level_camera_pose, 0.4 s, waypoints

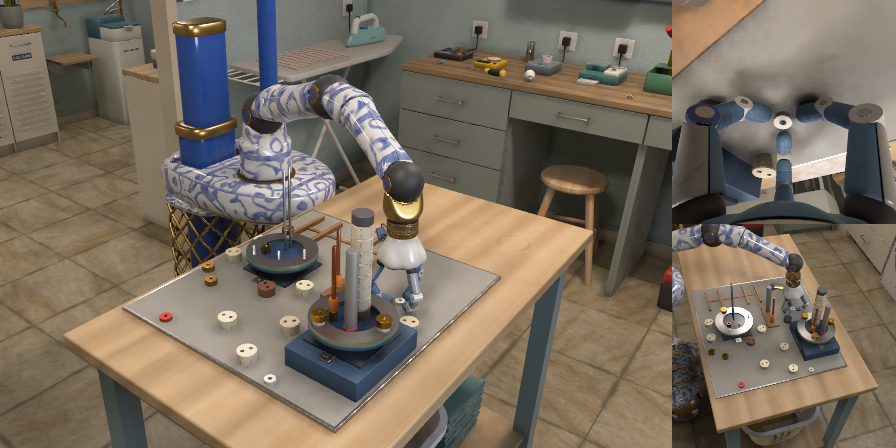R 136 700 1059, 3 100 -8, 99 -4 -14, 30, tips 0 -23 132, 20 11 132, -20 12 132. Base. Camera 1538, 1 45 90, 100 -1 0
R534675515503600492599496486030t500500500i500500500m500500500 B500500500

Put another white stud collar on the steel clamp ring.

R534676515503600492599496486019t500506500i495497500m505496500
